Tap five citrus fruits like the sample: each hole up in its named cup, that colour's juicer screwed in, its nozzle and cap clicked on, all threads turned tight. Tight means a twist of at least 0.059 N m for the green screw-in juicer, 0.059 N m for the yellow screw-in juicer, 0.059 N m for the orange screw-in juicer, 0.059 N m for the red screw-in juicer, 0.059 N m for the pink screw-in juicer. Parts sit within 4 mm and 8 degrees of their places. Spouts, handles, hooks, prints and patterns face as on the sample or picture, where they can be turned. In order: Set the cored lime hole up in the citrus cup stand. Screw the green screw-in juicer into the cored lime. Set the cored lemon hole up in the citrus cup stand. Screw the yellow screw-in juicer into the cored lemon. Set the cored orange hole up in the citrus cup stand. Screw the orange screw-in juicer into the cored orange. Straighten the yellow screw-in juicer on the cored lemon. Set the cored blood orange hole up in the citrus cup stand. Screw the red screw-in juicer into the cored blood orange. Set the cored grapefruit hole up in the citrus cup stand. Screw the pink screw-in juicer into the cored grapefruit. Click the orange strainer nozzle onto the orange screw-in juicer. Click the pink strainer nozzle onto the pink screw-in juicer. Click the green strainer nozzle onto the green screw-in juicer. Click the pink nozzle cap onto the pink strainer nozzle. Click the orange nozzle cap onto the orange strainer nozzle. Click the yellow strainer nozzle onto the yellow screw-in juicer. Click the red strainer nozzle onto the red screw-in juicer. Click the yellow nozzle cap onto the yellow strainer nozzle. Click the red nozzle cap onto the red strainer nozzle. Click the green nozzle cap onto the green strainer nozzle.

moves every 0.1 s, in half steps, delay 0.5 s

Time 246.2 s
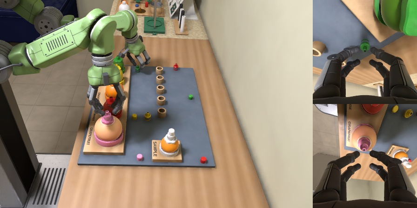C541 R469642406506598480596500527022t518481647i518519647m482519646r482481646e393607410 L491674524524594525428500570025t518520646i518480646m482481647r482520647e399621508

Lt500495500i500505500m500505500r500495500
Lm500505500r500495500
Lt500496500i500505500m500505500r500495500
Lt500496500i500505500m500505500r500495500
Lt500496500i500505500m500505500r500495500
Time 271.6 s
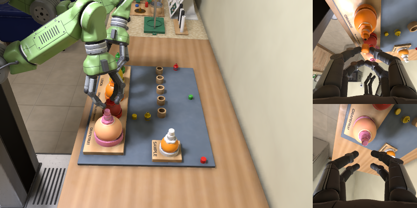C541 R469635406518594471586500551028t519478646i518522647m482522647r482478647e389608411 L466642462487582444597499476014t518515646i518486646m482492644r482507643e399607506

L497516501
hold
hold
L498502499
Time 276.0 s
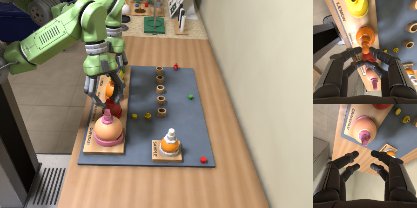C541 R469635406518594471586500551028t519478646i518522647m482522647r482478647e389608411 L465647461497599488597500476013t518515646i518486645m482492644r482507643e400607500

hold
hold
hold
hold
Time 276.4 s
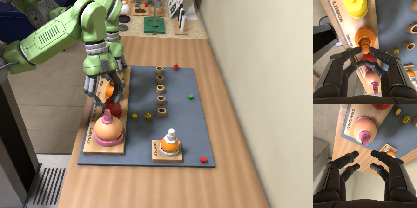C541 R469635406518594471586500551028t519478646i518522647m482522647r482478647e389608411 L465651461499599489597498476013t518515646i518486645m482492644r482507643e399610500

hold
L499498502t500497499i500504499r500499500
L497496501t500501500i500501500m500501500r500499500
Li500499500m500499500r500501500
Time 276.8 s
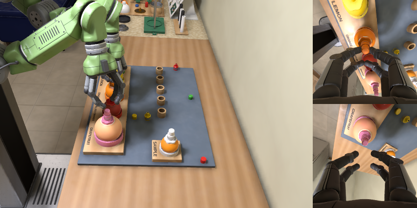C541 R469635406518594471586500551028t519478646i518522647m482522647r482478647e389608411 L465652461500599489597498476013t518515646i518486645m482492644r482507643e399610500

L497496501t500501500i500498500m500498500r500502500
L499488502t500502500i500498500m500497500r500503500
L499478502t500503500i500497500m500496500r500503500
L499474502r500504501
L499480502t500501500m500493502r500507502
L500488500m500493502r500508502
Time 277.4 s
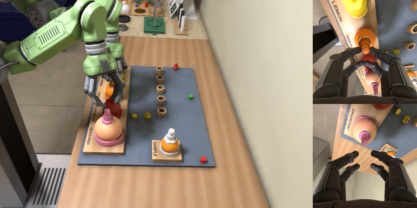C541 R469635406518594471586500551028t519478646i518522647m482522647r482478647e389608411 L465652461500599489597498476016t518517646i518485646m482492644r482507644e399610500

Li500499501m500494502r500507502
Li500499501m500496501r500505501
Li500499501r500503501
Lt500497500i500502500m500502500r500498500
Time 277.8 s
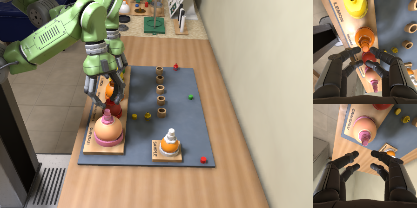C541 R469635406518594471586500551028t519478646i518522647m482522647r482478647e389608411 L465648461500599489597498476021t518520646i518482646m482489644r482510644e399608500

L497498501497500501500t500495500i500505500m500504500r500496500
L497498501493500503500i500505500r500496500
L499498502492500502500t500495500i500505500m500504500r500496500
L498500503492502502500t500495500i500505500m500504500r500496500
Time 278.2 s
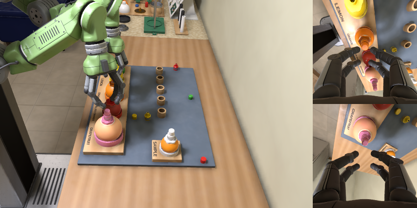C541 R469635406518594471586500551028t519478646i518522647m482522647r482478647e389608411 L466647461499599489597498477023t518520647i518481646m482482646r482518646e400607500

L498500503493502503500t500495500i500505500m500504500r500496500
L499498502492500504500t500495500i500505500m500504500r500496500
L499498502493500503500t500495500i500505500m500504500r500496500
L499500502493500503500t500495500i500505500m500504500r500496500
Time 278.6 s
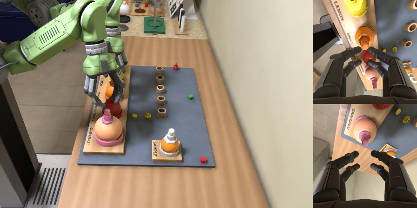C541 R469635406518594471586500551028t519478646i518522647m482522647r482478647e389608411 L465647461498599486597498476014t518515646i518485647m482485646r482516646e400607500

L499500502493500503500t500496500i500505500m500504500r500496500
L499498502492500504500m500504500r500496500
L499498502493502503500t500499499i500502499m500502500r500498500
L499502502493502503500t500496498i500507497m500504498r500496498
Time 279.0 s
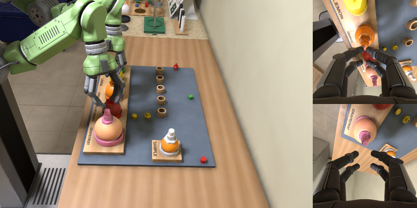C541 R469635406518594471586500551028t519478646i518522647m482522647r482478647e389608411 L466646461496598481597499476003t518509647i518490647m482489646r482511646e400607501

L496514502494500501500t500492497i500512495m500508496r500492496
L494528501
L490542501
L490552501
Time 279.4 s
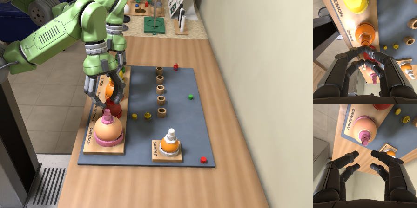C541 R469635406518594471586500551028t519478646i518522647m482522647r482478647e389608411 L466647461494597476597500476000t518506647i518493648m482493646r482507646e400607502

L493552500
L494550498i500512496
L496538499
L498526499
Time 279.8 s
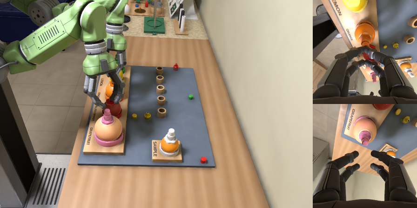C541 R469635406518594471586499551028t519478646i518522647m482522647r482478647e389608411 L466647461494596473597499475000t518505646i518493647m482494646r482506646e400608502

L500516500
L500508500
L497506501
hold
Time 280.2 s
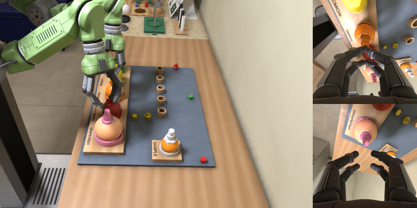C541 R468635407518594471586499551028t519478646i518522647m482522647r482478647e389608411 L465647462496597474597497476000t518504646i518492646m482494646r482506646e399609502

L497508501
hold
hold
L496520499
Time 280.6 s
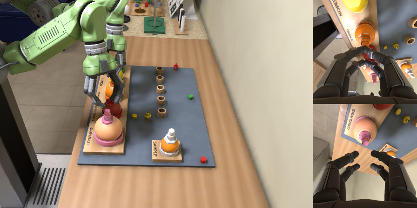C541 R469635406518594471586500551028t519478646i518522647m482522647r482478647e389609411 L466647461494596474597500475000t518504646i518492647m482494646r482506646e400608502

L493532500
L490544501
L490554501
L493554500
L493554500
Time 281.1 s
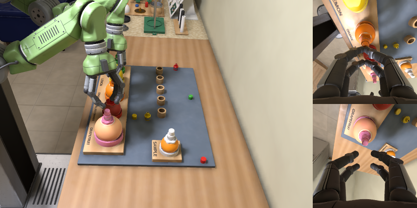C541 R469635406518594471586500551028t519478646i518522647m482522647r482478647e389608411 L466647461493596473597500475000t518504646i518492647m482494646r482506646e400608502

hold
L493552500
L494540501
L497526501
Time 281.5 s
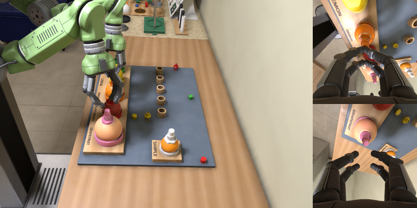C541 R468635407518594471586499551028t519478646i518522647m482522647r482478647e389608411 L465647462496596473597498476000t518504646i518491647m482494646r482506646e399609502

L499516502
L500508500
L497506501
hold
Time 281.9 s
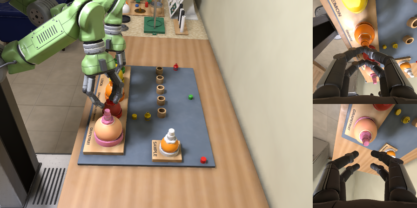C541 R468635406518594471586499551028t519478646i518522647m482522647r482478647e389608411 L465647461496597474597497476000t518504645i518491646m482494646r482506646e399609502

L497508501
hold
hold
hold
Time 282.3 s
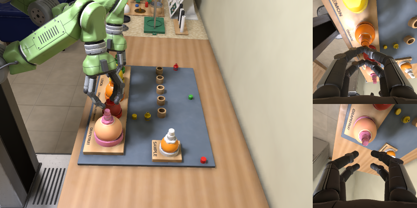C541 R469635406518594471586500551028t519478646i518522647m482522647r482478647e389608411 L466647462494596474597500475000t518504646i518492647m482494646r482506646e400608502

R509492508500490500500t500502500i500496499m500496499r500503499 L497506501t500497498i500510496m500505498r500495498
R518490519500478500500t500508498i500487496m500487496r500512496 Lt500504500i500501498m500497500r500502500
R533512534500462500500t500502499i500496499m500495499r500504499 Lt500513500i500491499m500489501r500511501
R542540545500446500500t500509497i500488496m500488496r500512496 L499502502t500515501i500487500m500487501r500513501
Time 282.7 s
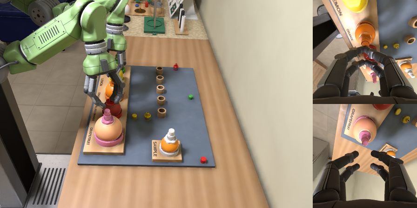C541 R469635406518594471586500551028t519478646i518522647m482522647r482478647e389608411 L466647461493596473597500475000t518504646i518492647m482494646r482506646e400608502

R550554552500438500500t500497501i500506502m500506502r500495502 L506484509500494500500t500516501
R553556554501436498500i500506502 L517470518500486500500t500512501m500494500r500506500
R553556554501434498500r500492503 L539482540498470499500t500504500
R553556554499434497500 L559506563498452499500t500499500
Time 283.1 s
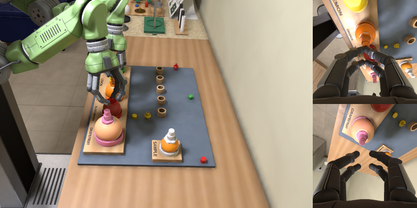C541 R471634408520594472582500557022t519481646i518518646m482518646r482482645e391608411 L466647461493596473597500475000t518505646i518493647m482493646r482507646e400607502

R553556554499434497500 L570522575498442499500t500497500
R553556554501436498500 L575526578498440499500
R551554550501438498500 L577528577499440497500
R548550548501442498500 L575528578499440497500
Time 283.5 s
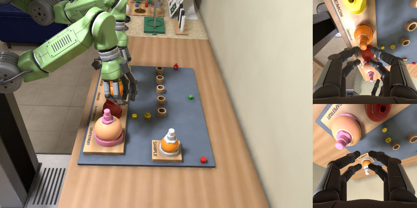C541 R483645420530594484547500588021t519482646i518518646m482517646r482483646e395617412 L468643464495596473598500482027t518523647i518480647m482481647r482519647e401606503

R536540536501454498500 L577528577499440497500
R525526524501468498500 L575526575501440496500
R511514512501484498500 L575526575501440496500
L575526575501440496500
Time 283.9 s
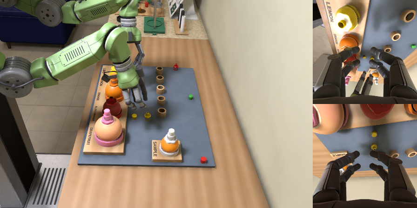C541 R494657432534594499503500600023t519480646i518520646m482519646r482481646e401622414 L484648479506596471597500522025t518520647i518480647m482480646r482520646e405608505

R496500499500500500500 L575524575501438496500
L575524575499438497500
L578526575498440496500
L579526573501440496500
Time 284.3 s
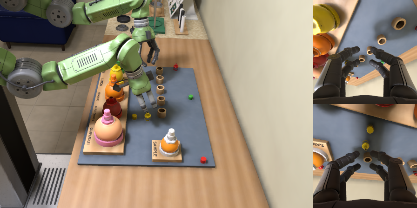C541 R502664439533594509474500597023t519480646i518520646m482519646r482480646e407623415 L500654495519595476580500560024t518520647i518480647m482480646r482520646e412610508

L575524571501442496500
L569522567501446496500
L553516551501456496500
L535510535501470498500
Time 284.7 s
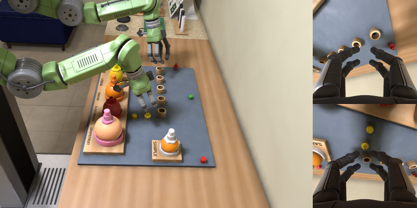C541 R502664439533594509473500596023t519480646i518520646m482519646r482480646e408624415 L514659509527595484551500586024t518520647i518480647m482480646r482520646e421609512

L516504515501484498500
L504500505
L498498499
hold
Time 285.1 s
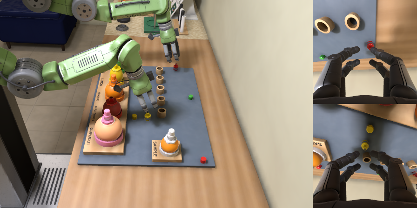C541 R502665439533594509473500596023t519480646i518520646m482519646r482480646e408624415 L532665526533594496509501600024t518520647i518480647m482480646r482520646e433606516

R500502500
R503514502
R508526503
R508534503
